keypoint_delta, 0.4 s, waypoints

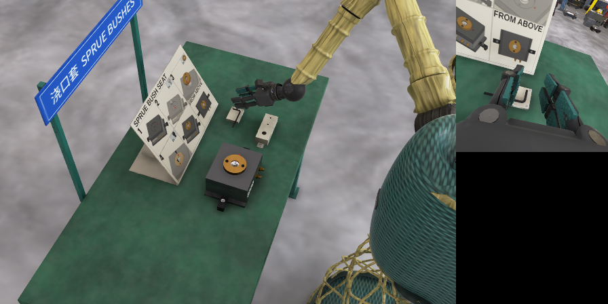R 78 1392 1377, -81 50 29, 34 0 94, 42. Camera 1477, 2 78 62, 100 -2 0

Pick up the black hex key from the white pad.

R502511500499501499499501499
